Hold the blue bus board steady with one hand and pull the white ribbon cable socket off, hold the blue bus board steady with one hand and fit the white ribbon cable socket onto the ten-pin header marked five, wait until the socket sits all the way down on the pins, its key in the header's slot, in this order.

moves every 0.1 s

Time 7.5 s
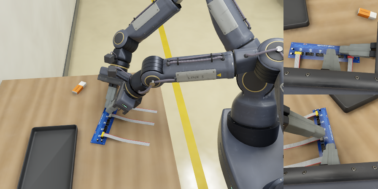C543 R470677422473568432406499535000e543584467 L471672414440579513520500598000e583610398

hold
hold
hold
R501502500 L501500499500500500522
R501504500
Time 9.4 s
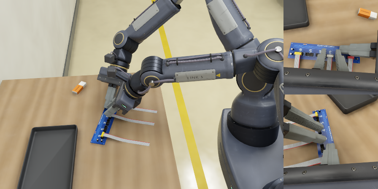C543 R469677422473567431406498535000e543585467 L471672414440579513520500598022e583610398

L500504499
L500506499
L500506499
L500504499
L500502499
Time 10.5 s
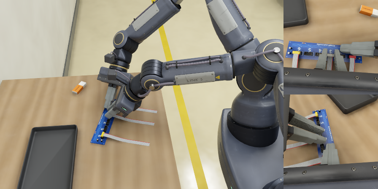C543 R469677422473567431406498535000e543585467 L471675414440579513520500598016e582611398

hold
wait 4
R502514500 L499498499
R502516500 L499497499
L499495499
L500493499500500501500
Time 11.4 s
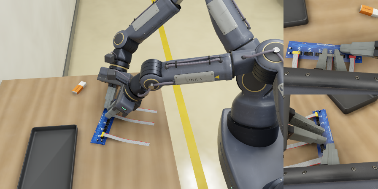C543 R469677422473566430406498535000e543585468 L471674414440579513520500598016e582611398

L500492499
L500491499
L500491499
L500496498
L498497493
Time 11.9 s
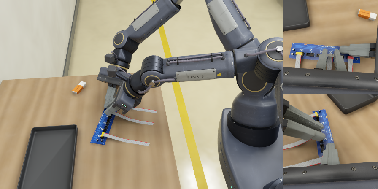C543 R469677422472566430406498535000e543585468 L471671414439578513520500598016e583610397

L497498485
L496499477
L495500474
L495502475e493491495
L496504479e494496497
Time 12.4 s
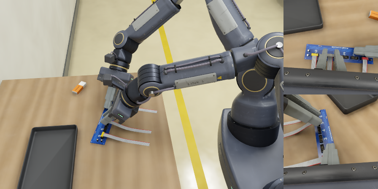C543 R469677422472566430406498535000e543585468 L469671403440579513520500598016e580604395

L498505487e496498498
L499505493
hold
L499502499
hold
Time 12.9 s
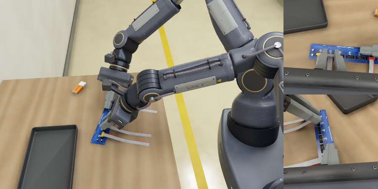C543 R469677422472566430406498535000e543585468 L469672400439579513520500598016e579604394

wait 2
L499501499
L499502499
L499504500
L499505499
L500506499
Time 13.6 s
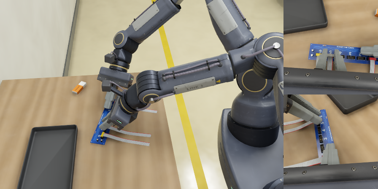C543 R469677422472566430406498535000e543585468 L468673400439578513520500598016e578604394

L500508499
L500510499
L500510499
L500511499
L499511499
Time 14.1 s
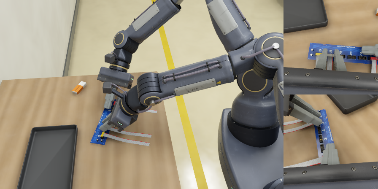C543 R469677422472566431406498535000e543585468 L468675400438578513520500598016e578604394

hold
hold
L500506500
L500503500
L500500500
L500499500
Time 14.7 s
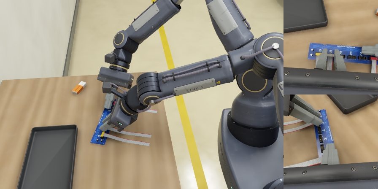C543 R469677422472566430406498535000e543585468 L468675400439578513520500598016e578604394

L500498500
hold
hold
L500500499
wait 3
L500500499500500500515
L500500499500500500503
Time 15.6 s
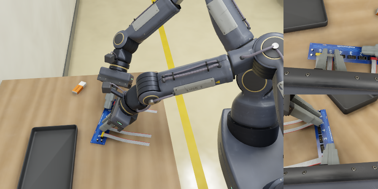C543 R469677422472566430406498535000e543585468 L468675400439579512520500598016e578604394

hold
hold
hold
hold
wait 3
L499501499
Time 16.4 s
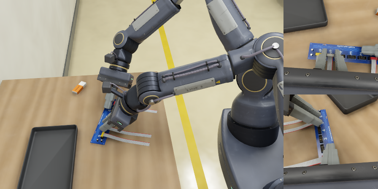C543 R469677422472566430406498535000e543585468 L468674400439579512520500598019e578604394

hold
hold
R502513500 L499496499
R502508500 L500491499
R502499500 L504484497
R502488500503500498530 L511479495501500500526
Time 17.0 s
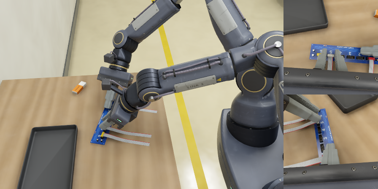C543 R469676422473568432407499535000e543584467 L469670400440579512520500598019e579603394

R502474500 L516472491501500501500
R502464503501500500500 L519469486501500502500
R500462512 L519470481e521480491
R499464520 L518474479501500501500e518482491
R499472520 L514482482
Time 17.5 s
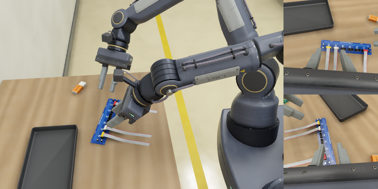C543 R469659428474569432406499535030e550577463 L478656392438577514521499598045e589592389

R500482514 L509489487500500501500
R500492507 L505495492
hold
hold
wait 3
L501499500
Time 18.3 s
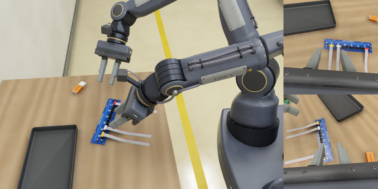C543 R469656431474569432406499535030e552576463 L479654389437577514520499598045e592589388

L502498500
hold
hold
hold
hold
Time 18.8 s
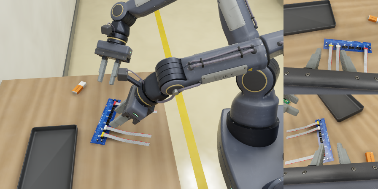C543 R469656431474569432406499535030e552576463 L479654390437577514520499598045e592589388

hold
hold
hold
hold
hold
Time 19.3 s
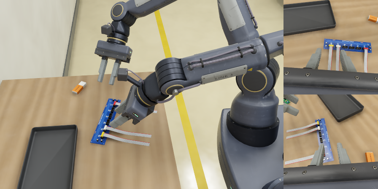C543 R469656431474569432406499535030e552576463 L479654390437577514520499598045e592589388

hold
hold
hold
hold
hold
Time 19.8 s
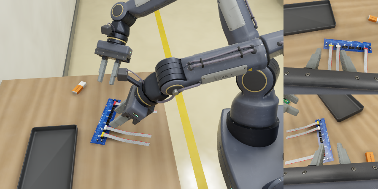C543 R469656431474569432406499535030e552576463 L479654390437577514520499598045e592589388

hold
hold
hold
hold
hold
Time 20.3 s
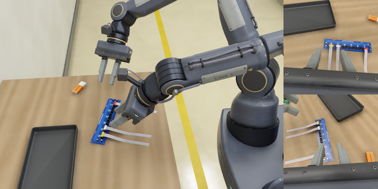C543 R469656431474569432406499535030e552576463 L479654390437577514520499598045e592589388

done
